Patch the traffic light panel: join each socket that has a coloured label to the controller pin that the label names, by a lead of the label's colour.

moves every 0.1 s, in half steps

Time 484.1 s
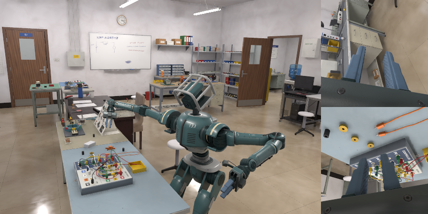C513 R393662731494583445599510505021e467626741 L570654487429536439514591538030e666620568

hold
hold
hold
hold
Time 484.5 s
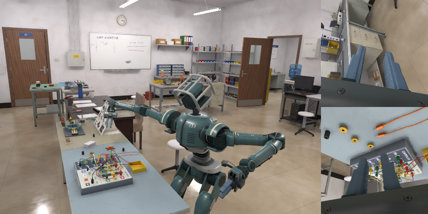C513 R393662732494583445599510505021e468626741 L570654487429536439514591538030e665620567

hold
hold
R495494487503492506509
R490486469506482514500
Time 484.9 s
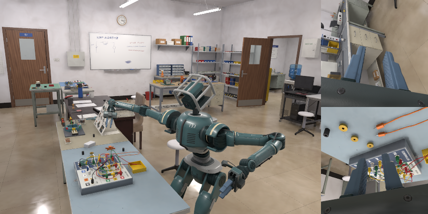C513 R392661730494584446599513509029e468626741 L570654487429536439514591538030e665620567

R485476448509470525500
R483470436512460531500
R482466426514454535500
R481468420514454538500
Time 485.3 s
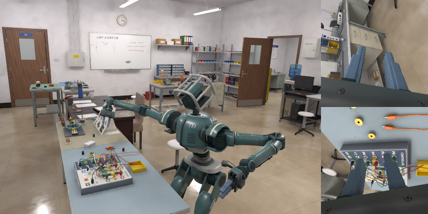C513 R389654715490587452586532539030e467626741 L570654486429536439514591538030e665620567

R487470420514454538500
R491472418514454538500
R493474417514454538500
R495476417513454539500
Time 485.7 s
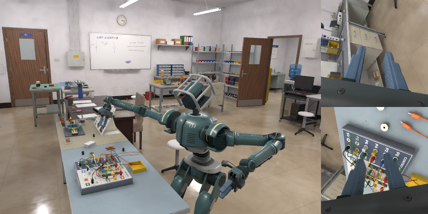C513 R387648698481588456556547569030e466627739 L570654487429536439514591538030e665620567

R501482416513454539500
R504486416511454541500
R505490418510454542500
R511494420510456542500
